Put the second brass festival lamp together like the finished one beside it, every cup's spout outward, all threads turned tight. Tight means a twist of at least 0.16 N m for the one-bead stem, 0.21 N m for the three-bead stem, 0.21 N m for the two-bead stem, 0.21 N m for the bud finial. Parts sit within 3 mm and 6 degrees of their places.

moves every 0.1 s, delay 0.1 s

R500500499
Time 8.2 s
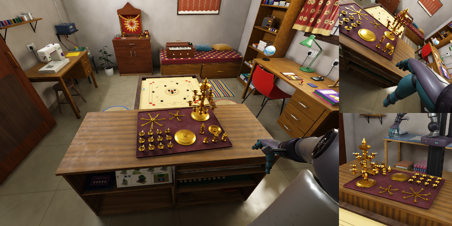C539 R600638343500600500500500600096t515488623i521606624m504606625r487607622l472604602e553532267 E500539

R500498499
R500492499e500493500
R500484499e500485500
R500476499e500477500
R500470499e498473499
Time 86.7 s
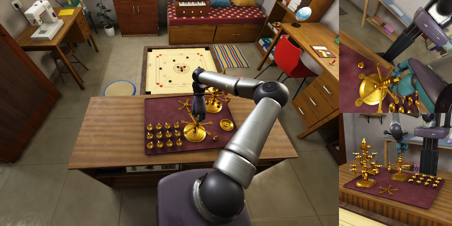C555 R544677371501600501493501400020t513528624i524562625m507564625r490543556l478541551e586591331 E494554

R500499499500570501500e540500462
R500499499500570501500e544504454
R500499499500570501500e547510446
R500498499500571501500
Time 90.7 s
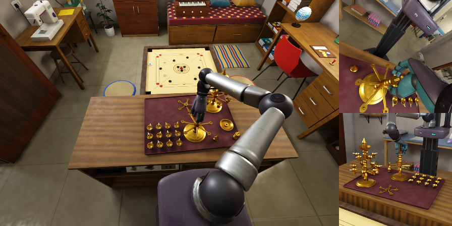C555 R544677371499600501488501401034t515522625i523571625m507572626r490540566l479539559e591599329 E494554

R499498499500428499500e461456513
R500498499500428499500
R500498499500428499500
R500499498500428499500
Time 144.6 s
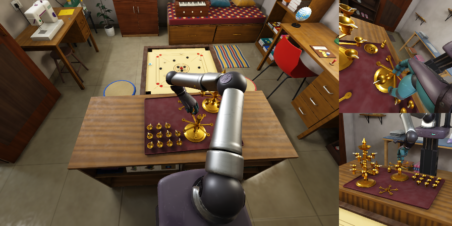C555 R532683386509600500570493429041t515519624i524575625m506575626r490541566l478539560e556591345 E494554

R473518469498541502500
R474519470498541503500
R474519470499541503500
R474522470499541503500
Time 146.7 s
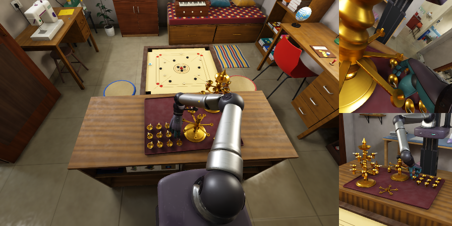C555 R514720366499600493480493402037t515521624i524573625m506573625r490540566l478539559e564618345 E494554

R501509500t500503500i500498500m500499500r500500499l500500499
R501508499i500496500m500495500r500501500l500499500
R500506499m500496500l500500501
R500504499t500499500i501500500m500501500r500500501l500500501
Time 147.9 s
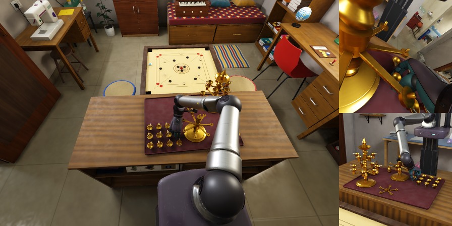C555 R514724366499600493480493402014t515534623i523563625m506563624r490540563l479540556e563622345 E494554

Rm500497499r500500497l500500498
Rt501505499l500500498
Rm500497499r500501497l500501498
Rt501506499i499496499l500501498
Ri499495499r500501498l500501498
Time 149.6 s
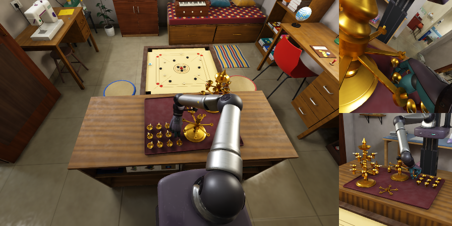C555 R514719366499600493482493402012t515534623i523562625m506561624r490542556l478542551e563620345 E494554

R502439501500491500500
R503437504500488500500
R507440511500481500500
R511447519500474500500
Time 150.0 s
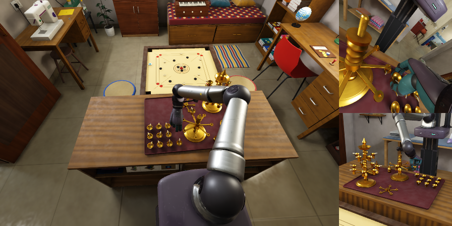C555 R515700367500600493493493401012t515534623i523562625m506561624r490542556l478542551e566607345 E494554

R517465527500468500500
R519484532500466500500
R518501529500471500500
R513510521500479500500
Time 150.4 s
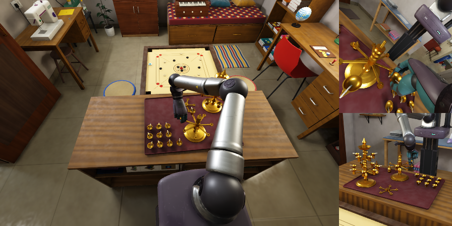C555 R520689376501600494528493404012t515534623i523562625m506561624r490542556l478542551e560599346 E494554

R508511511500488499500
hold
hold
Ri499494498m501498500r500501500
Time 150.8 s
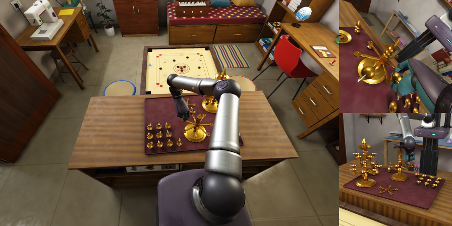C555 R523692380503600493542493409012t515534623i523562625m506561624r490542556l478542551e555602347 E494554

hold
hold
R501500499500503500500
R501500499500507500500
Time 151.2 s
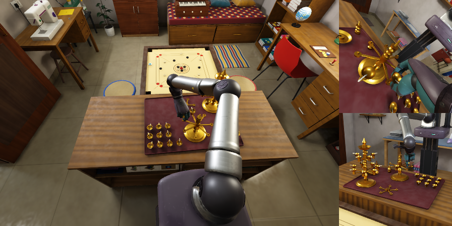C555 R523692380503600494542493409012t515534623i523561625m507561625r490543556l478542551e555602347 E494554

R501501500500509501500
hold
R501502499
R501503499
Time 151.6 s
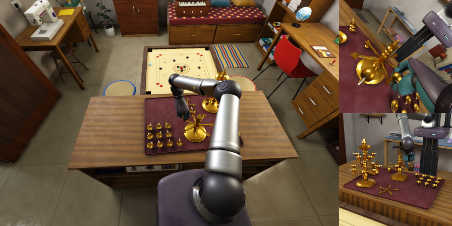C555 R523692381502600493534493406012t515534623i523561625m507561625r490543556l478542551e556603347 E494554

R501504499
R500505499
R500506499
R500506499
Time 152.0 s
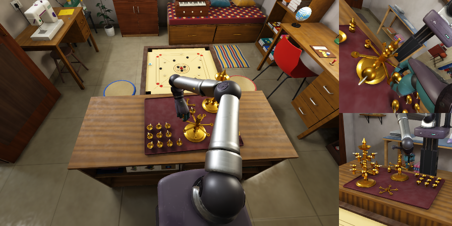C555 R523694381502600493534493406012t515534623i523561625m507561625r490543556l478542551e556604347 E494554

R501506499
R501506499
hold
R501502499
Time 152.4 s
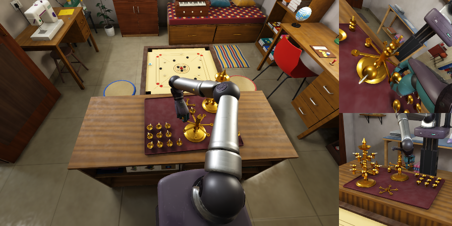C555 R523696381502600493534493406012t515534623i523561625m507561625r490543556l478542551e556605347 E494554

hold
hold
hold
Rt501504499i500497499m500499499
Rt501500500i500499500m500499500
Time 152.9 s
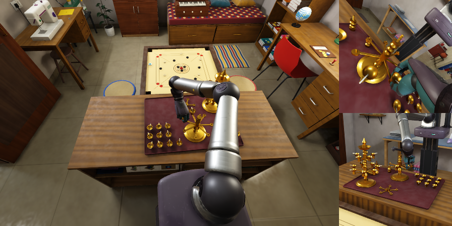C555 R523697381502600493534493406012t515534623i523561625m507561625r490543556l478542551e556606347 E494554

Rt500498500i500502500m500502500
Rt500496500i500504500m500505500
R500499499t500489500i500512500m500513500r500499502l500499501
Rt500488501i500511501m500513501r500499504l501498505
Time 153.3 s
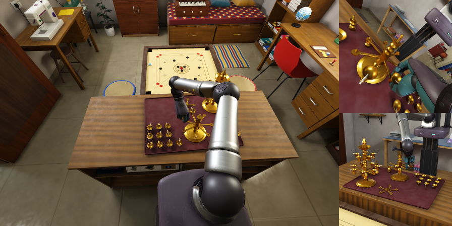C555 R523697381502600493534493406017t515531623i524563625m507563625r490543556l478542551e556606347 E494554

Rl500499503
Ri500503500m500503500r500499506l501499505
Rt500498500l501499504
Ri500501500r500499504
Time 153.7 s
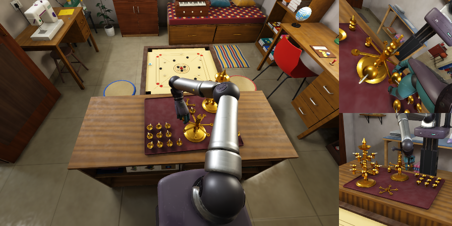C555 R523697381502600493534493406040t515520624i524574625m507575625r490541561l478540555e556606347 E494554

Rr500500502
Rr500500502l500500501
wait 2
R501488499
R499476498
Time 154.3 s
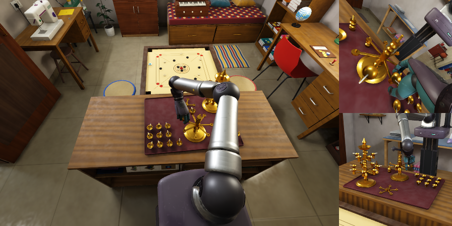C555 R523697381502600493534493406041t515519624i524575625m507575625r490541566l478539559e556606347 E494554

R492463493500498500500
R482462486500497500500
R467476477500495500500
R456495470500493500500
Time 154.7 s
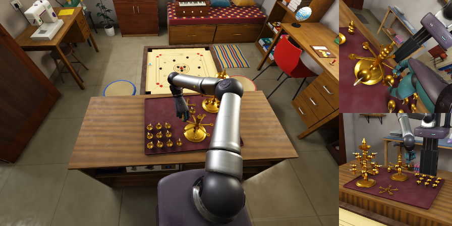C555 R521687379502600493535493407041t515519624i524575625m507575625r490541566l478539559e557599346 E494554

R449510465500492500500
R447516464500492500500e474511506
R447518463500492500500
R448519463500492500500
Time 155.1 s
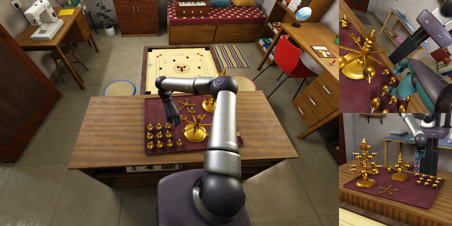C555 R505688369503600494543493410041t515519624i524575625m507575625r490541566l478539559e550598348 E494554

R447519463500491500500
R447519463500491501500
R447520463500492501500
R450522465500492500500
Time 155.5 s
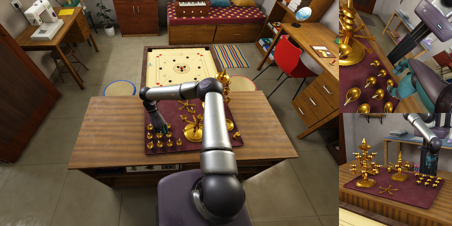C555 R487694357504600494552493415041t515519624i524575625m507575625r490541566l478539559e538603350 E494554

R459531471500494500500
R469541478500495500500
R483543486
R493537493
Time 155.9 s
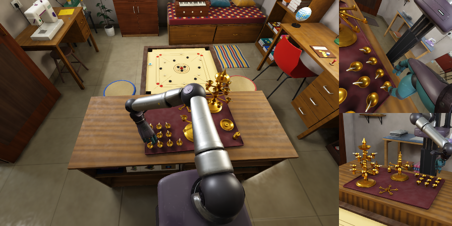C555 R472704347504600494558493419041t515519624i524575625m507575625r490541566l478539559e523610349 E494554

R499523497
R501511499
hold
hold
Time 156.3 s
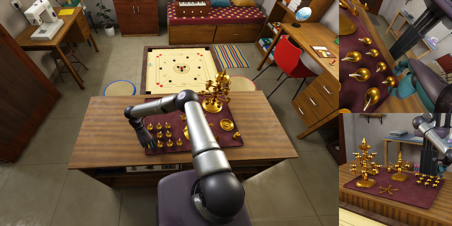C555 R470714345504600494559493420041t515519624i524575625m507575625r490541566l478539559e519617348 E494554

hold
R501504499
R500509499500501500500
R500513499500502500500
R500513499
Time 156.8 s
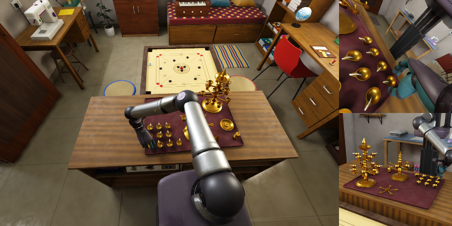C555 R470716345504600494559493420041t515519624i524575625m507575625r490541566l478539559e519618348 E494554

R501512499t500504500i500498500m500498500r500500499
R501511500i500495500m500496500r500499500
R501510499t500504500i500495500m500496500
R501509499t500501500i500499500m500499500
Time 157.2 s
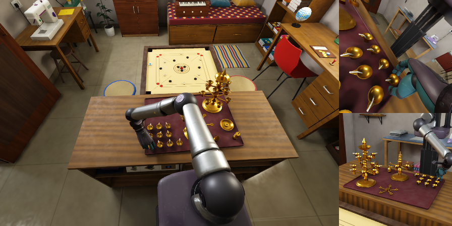C555 R470720345504600494558493419037t515522624i524573625m507573625r490540566l478539559e518621348 E494554

R501507499t500506499i500498499m500498499r500501498l501500499
R501506500t500503500i500496500m500496500r500501500l500500501
Rt499503500
Rt500498501i500501501m500501501r500500501l500500501
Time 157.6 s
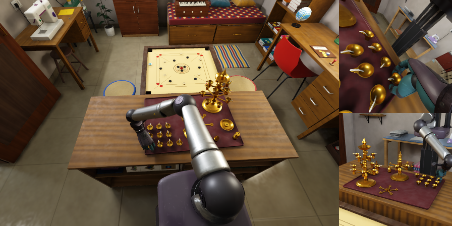C555 R470723345504600494558493419028t516526624i524569625m507570624r490540565l479539559e517623347 E494554

Rt500504500i500499500m500499500r500500499l501500499
Rt500503500i500495500m500496500r500499500l501500500
Rt500504500
R501500499t500503500i500494500m500495500r500500501
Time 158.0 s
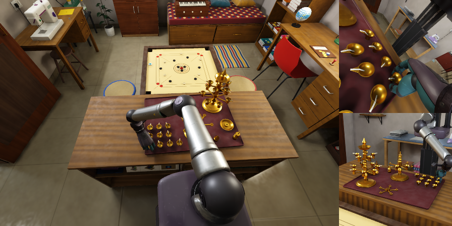C555 R470724345504600494558493419024t515528624i524566626m507567625r490540565l479539559e517624347 E494554

Rt500503500i500495500m500495500
Rt500503500m500495500
Rt500499500i500499500m500499500
Rt500504499i499497499m500499499r500500499l500500499
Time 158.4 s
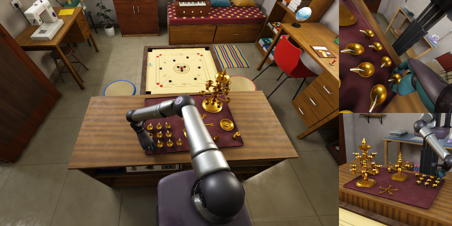C555 R470724345504600494558493419016t515531624i524561626m507561625r490540566l479539560e517624347 E494554

Rt500508497i499495498m499498498r500500497l500500497
Rt501511497i499494498m499496498
Rr500500497l501500497
Rr500500497
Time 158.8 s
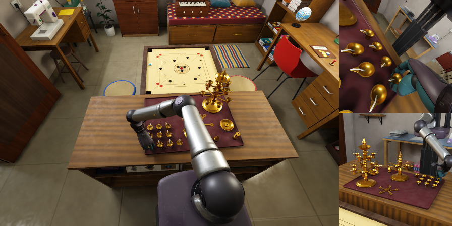C555 R470724345504600494558493419013t515532623i524559625m506561624r490540564l479539557e517624347 E494554

Rr500500497l501500498
Rr500500497l500500498
hold
Rr500501497l500500498
hold
Rl500501498
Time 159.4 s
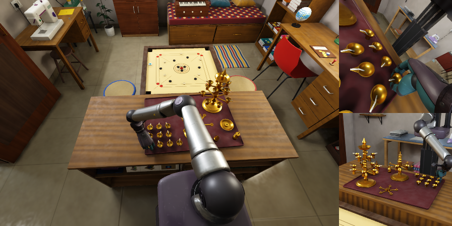C555 R470724345504600494558493419012t515533623i524559625m506560624r490540559l479540554e517624347 E494554

R501492499r499501498
R502481499
R507466500500504501500
R515454501500510500500r500502499l500501499
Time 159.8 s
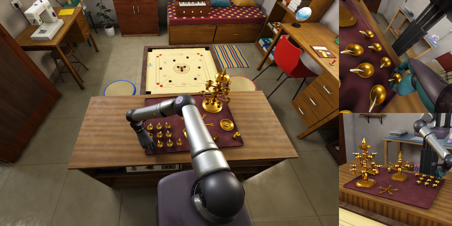C555 R470722345504600494558493419012t515533623i524559625m506560624r490541557l478541552e518622348 E494554

R529449503500518500500
R542452503500527500500
R553460504500535500500
R561470504500540500500
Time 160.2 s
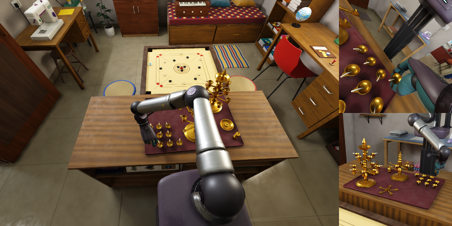C555 R477706346503600494543494410012t515533623i524559625m506560624r490543556l478542551e532611350 E494554

R564476505499542500500
R566480505499543500500
R566481505499543500500
R566482504500543500500
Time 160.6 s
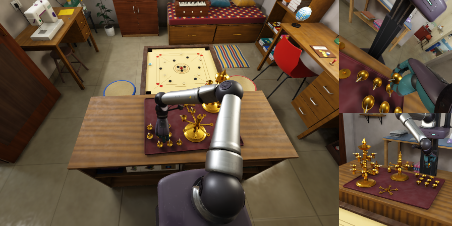C555 R497697348500600493497493400012t515533623i524559625m506560624r490543556l478542551e562602346 E494554

R565482504500543500500e578481451
R565482504500544500500
R565482504500544500500
R565482504500544500500e563490432
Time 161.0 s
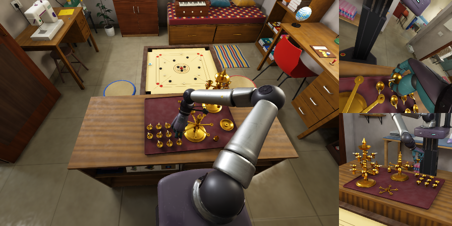C555 R519691350496600494449493414012t515533623i524559625m506560624r490543556l478542551e588595330 E494554

R565483504500543500500e557497429
R565484505500543500500e552505425
R563490504500542500500e541506430
R560499504500540500500e534512433
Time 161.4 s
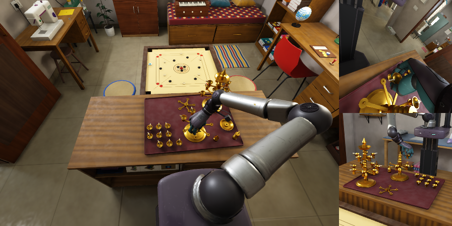C555 R540686352494600497413493450012t515533623i524559625m506560624r490543556l478542551e608592307 E494554

R548510503500532500500e524518449
R531521502500521500500e515522469
R515522501500511500500e507517487
Re503512496
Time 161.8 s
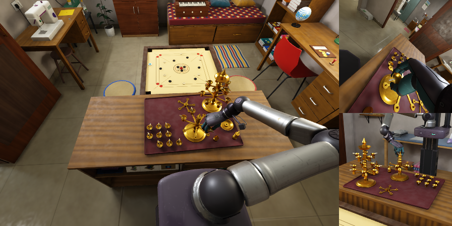C555 R558688354493600499401493488012t515533623i524559625m506560624r490543556l478542551e617598289 E494554

R501506499
hold
hold
hold
